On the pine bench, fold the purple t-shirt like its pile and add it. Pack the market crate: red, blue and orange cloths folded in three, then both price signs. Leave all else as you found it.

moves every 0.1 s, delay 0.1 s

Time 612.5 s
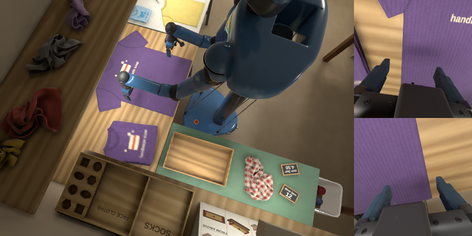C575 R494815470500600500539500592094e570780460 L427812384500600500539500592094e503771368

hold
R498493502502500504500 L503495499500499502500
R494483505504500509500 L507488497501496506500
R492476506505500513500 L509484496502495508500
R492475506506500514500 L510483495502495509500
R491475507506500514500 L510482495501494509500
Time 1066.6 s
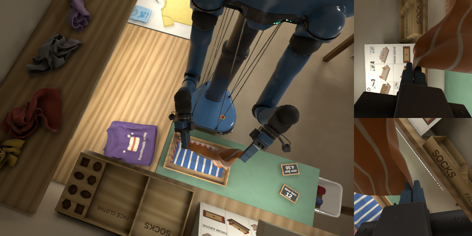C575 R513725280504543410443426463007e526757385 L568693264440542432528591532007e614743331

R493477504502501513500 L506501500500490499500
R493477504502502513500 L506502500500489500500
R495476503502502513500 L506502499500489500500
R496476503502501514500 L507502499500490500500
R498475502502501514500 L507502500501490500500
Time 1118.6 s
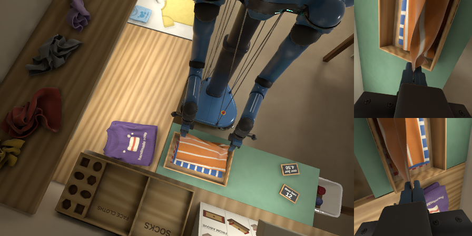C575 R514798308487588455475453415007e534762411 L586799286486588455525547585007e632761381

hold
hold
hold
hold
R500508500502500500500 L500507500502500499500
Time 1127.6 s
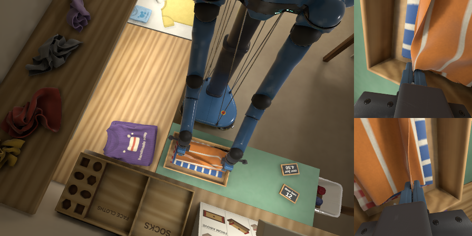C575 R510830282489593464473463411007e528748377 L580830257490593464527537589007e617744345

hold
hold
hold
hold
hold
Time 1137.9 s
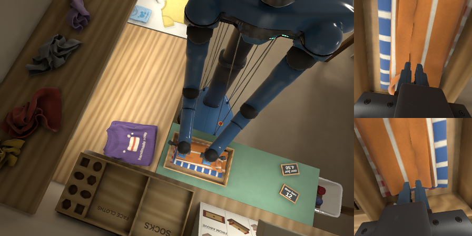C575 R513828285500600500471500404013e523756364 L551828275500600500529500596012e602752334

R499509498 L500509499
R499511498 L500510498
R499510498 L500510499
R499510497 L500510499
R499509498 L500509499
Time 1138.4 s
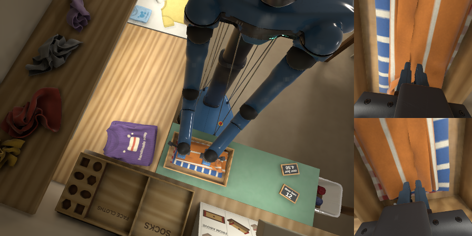C575 R513833284500600500471500404013e523755361 L551833274500600500529500596012e601750332

R500506500 L500506500
hold
hold
L500499500
hold
hold
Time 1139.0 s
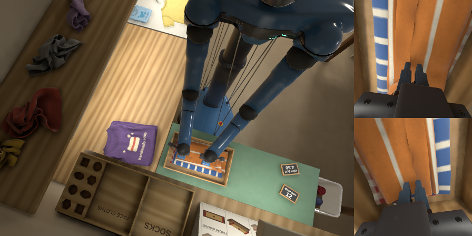C575 R513835284500600500471500404013e523755360 L551835274500600500529500596012e600750331

hold
L500500499
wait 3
R500500500
R500501500 L500501500
R500501500 L500502500
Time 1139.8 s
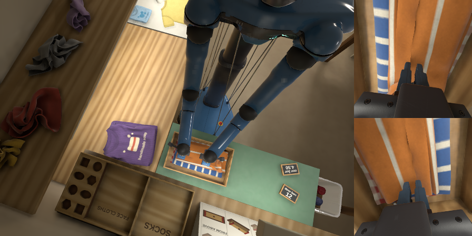C575 R513835284500600500471500404013e523755360 L551835274500600500529500596012e600749331

R500501500 L500502500
R500501500 L500502500
R500502500 L500502500
R500502500
R500502500 L500501500
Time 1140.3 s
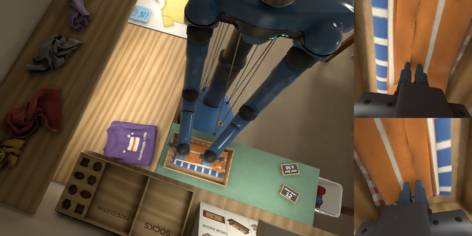C575 R513837284500600500471500404013e523754360 L551837274500600500529500596012e600749330

L500502500
R500501500 L500502500
R500502500 L500501500
R500502500 L500501501
R500501500 L500501501
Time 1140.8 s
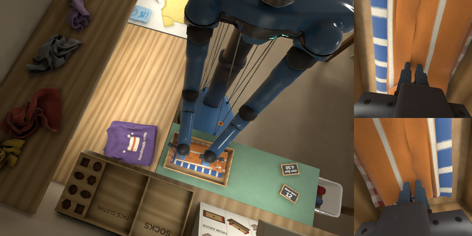C575 R513838284500600500471500404013e523754359 L550838274500600500529500596012e599749330

hold
L500500500
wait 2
L500500500
R501501501 L500501500
L500502500
R500501500 L500502500
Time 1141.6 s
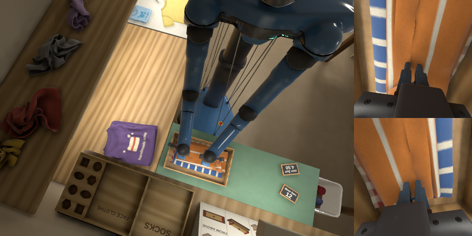C575 R513838284500600500471500404013e523754359 L550838274500600500529500596012e599748329

hold
R500501500 L501502501
L501502501
R500501500 L500502500
R500501500 L500502500
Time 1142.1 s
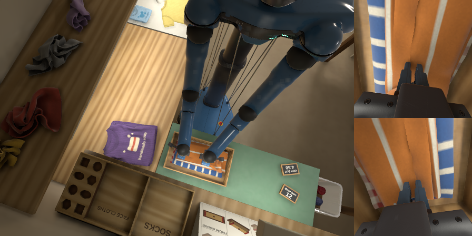C575 R513839284500600500471500404013e523754359 L551839274500600500529500596012e598748329

R500502500
L500502500
R500501500 L500502500
R500501501 L500501500
R500501501 L500501500
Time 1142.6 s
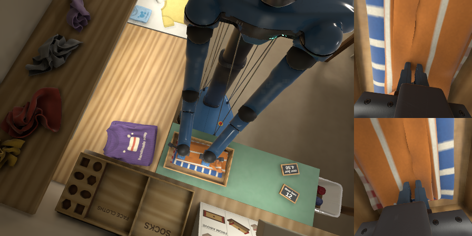C575 R513840284500600500471500404013e523754359 L551841274500600500529500596012e598748329

L500501500
R500500500
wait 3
R500501500
L500501500
R500501500
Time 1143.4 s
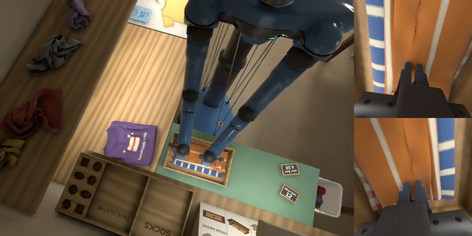C575 R513840284500600500471500404013e523754358 L551841274500600500529500596012e598747328

hold
hold
R500500500500500500504 L500500501500500500504
L500501501
R500501500500500500507 L500501500500500500508
R500501499 L500500498
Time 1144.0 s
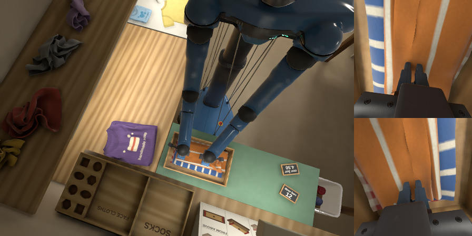C575 R513841284500600500471500404013e523754358 L551841274500600500529500596012e598747328

R500500498500500500510 L499500498500500500506
R499500498 L499501498
R499501498500500500504 L500501498500500500504
R499501497 L500500498
R500500497500500500504 L499501498500500500504
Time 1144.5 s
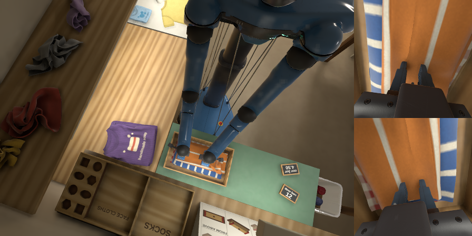C575 R512841283500600500471500404027e522753356 L550841273500600500529500596027e597746327

R500501498 L499501497
R499501499501500500504 L500500497500500500504
R499501498 L500501497
R499501497500500500503 L499501498500500500504
L499500498
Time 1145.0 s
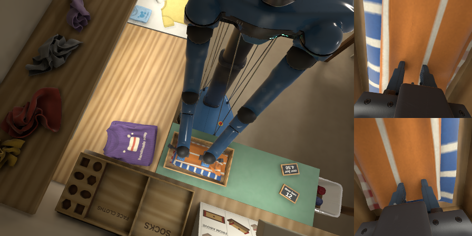C575 R512841282500600500471500404038e522752354 L550842272500600499529501596039e596745325

R499500498500500500504 L500501498501500500504
R499501497 L500501497
L499500497
R499501498 L499501498
L500501498
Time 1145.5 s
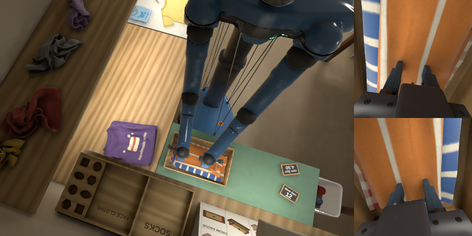C575 R512841281500600500471500404042e522751353 L550842271500600500529500596042e594743323

R500501499
hold
hold
R500501499499500500500
R500500499497500501500 L500501500498500500500
R500500500496500502500 L500501500495500501500
